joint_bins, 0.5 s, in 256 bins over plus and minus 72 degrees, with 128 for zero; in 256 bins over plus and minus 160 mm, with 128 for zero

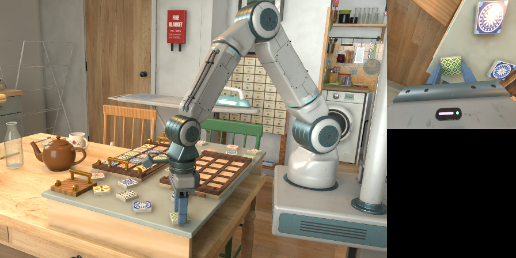R joints -28 31 13 116 -13 34 25, 408 283 127, 0 0 -100, 43 -90 0, 47. Torso joints 516. Base. Camera 201 1093 556, 21 -95 -23, -97 -23 4

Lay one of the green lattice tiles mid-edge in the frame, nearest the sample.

143 119 134 135 128 131 105 89 128 128 128 128
